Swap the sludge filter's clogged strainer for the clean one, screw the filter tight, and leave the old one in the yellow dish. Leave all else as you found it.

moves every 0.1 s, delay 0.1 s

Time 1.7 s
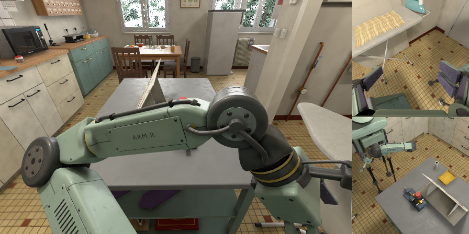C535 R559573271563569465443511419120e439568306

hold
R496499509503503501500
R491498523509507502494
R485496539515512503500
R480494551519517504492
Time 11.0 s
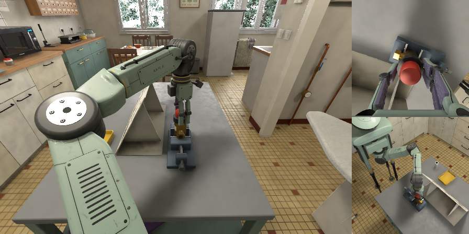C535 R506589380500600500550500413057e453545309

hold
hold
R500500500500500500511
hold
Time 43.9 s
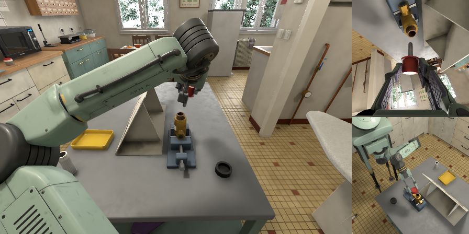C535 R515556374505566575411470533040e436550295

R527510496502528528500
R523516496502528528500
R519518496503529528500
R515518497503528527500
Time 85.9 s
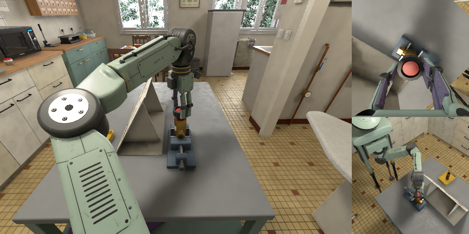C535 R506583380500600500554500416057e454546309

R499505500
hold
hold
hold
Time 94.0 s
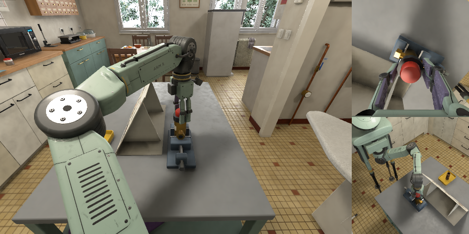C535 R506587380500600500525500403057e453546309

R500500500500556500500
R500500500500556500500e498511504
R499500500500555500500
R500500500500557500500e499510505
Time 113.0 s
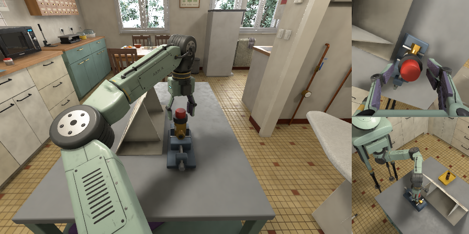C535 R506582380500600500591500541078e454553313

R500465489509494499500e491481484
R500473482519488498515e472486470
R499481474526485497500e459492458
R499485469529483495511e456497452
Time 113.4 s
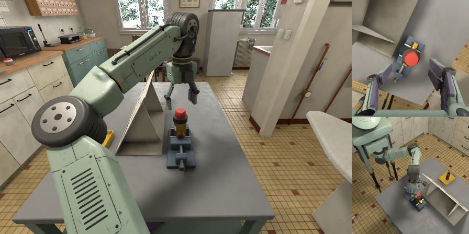C535 R506569374501598518586490550094e445547303

R499488467530483492500e457502450
R499488467530484490512
R500488470527486490500
R500490475523489491505
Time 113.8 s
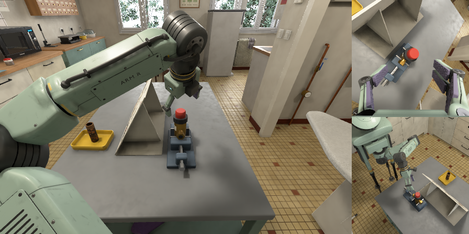C535 R506564360502581559569456557108e429549283

R500494484515493493500
R499497491508497496500
R500499497503499498500
hold
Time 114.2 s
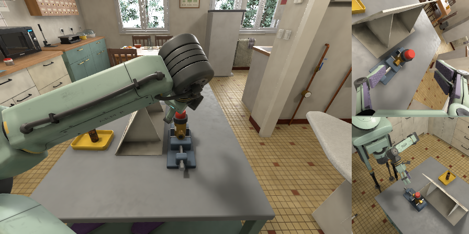C535 R505561354502567574560440553110e425552277

hold
hold
hold
hold
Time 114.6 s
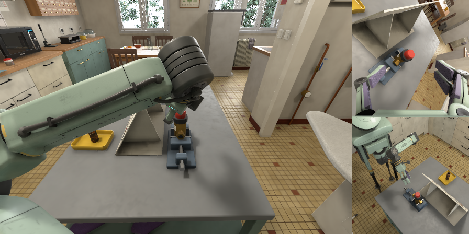C535 R505561354502567574559439553110e425552277

hold
hold
hold
hold
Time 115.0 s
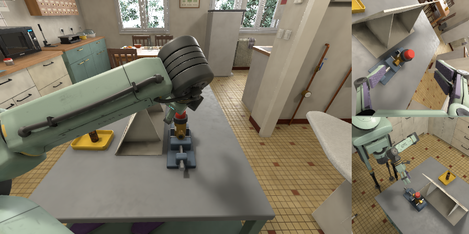C535 R505561354502567574559439553110e425552278

done
